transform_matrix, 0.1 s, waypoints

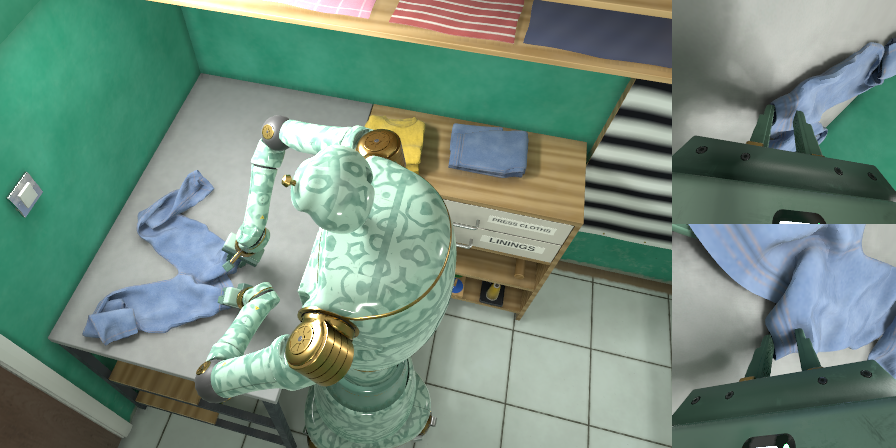R 448 -121 28, 43 -1 -90, 90 -5 43, 31. L 421 13 29, 68 -12 -72, 73 24 64, 28. Base. Camera -107 565 1501, 17 -51 -84, -96 -28 -2
right matrix: 0.046 0.903 0.427 0.448 0.999 -0.046 -0.010 -0.121 0.011 0.427 -0.904 0.028; gripper: 0.031
left matrix: -0.095 0.729 0.678 0.421 0.963 0.239 -0.123 0.013 -0.252 0.641 -0.725 0.029; gripper: 0.028
base: 0.000 0.000 0.000

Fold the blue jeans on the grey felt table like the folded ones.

right matrix: 0.046 0.902 0.429 0.446 0.999 -0.046 -0.010 -0.121 0.011 0.429 -0.903 0.028
left matrix: -0.099 0.732 0.674 0.419 0.962 0.243 -0.123 0.013 -0.254 0.636 -0.728 0.029
base: 0.000 0.000 0.001
